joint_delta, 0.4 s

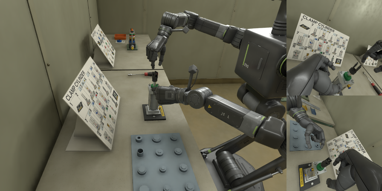R joints 107 38 -91 96 93 -58 14, 532 -73 259, 3 3 -100, 70 72 4, 26, tips 15 19 124, 15 75 126, 6 44 74, -10 41 66, -22 39 59. L joints 69 52 -74 108 66 -21 84, 528 58 195, 0 -91 -42, -100 0 0, 26, tips 15 -18 125, 15 -76 125, 7 -43 74, -10 -40 66, -21 -39 59. Torso joints 274. Base. Camera 682 778 614, -9 -85 -53, -100 9 2

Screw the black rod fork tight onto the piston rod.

R510654506570558479402507t500493500i500506500m500500500r500500500l500500500 L517652493556798524235513t500508500i500492500m500500500r500500500l500500500 T497 B500500500
